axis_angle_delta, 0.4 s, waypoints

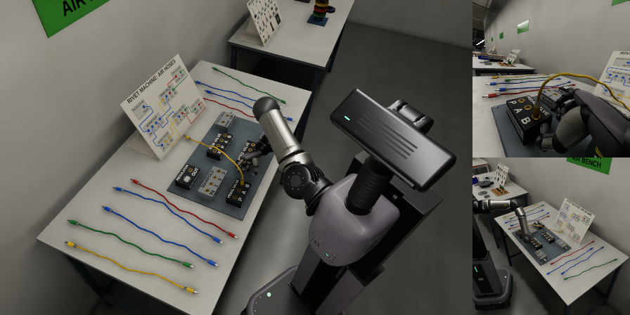R 44 -450 63, 52 51 -69, 82 -51 24, 16, tips 14 20 91, 14 59 92, 6 37 62, -9 34 55. Base. Camera 579 173 1118, -40 -52 -76, -82 57 4

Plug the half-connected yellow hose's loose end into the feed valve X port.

position: -0.1 0.0 1.4; rotation: -0.26 0.87 0.42 1.2; gripper: 1.6; thumb: 0.0 0.0 0.0; index: 0.0 -0.1 0.0; middle: 0.0 0.0 0.1; ring: 0.0 0.0 0.0
base: 0.0 0.0 0.0
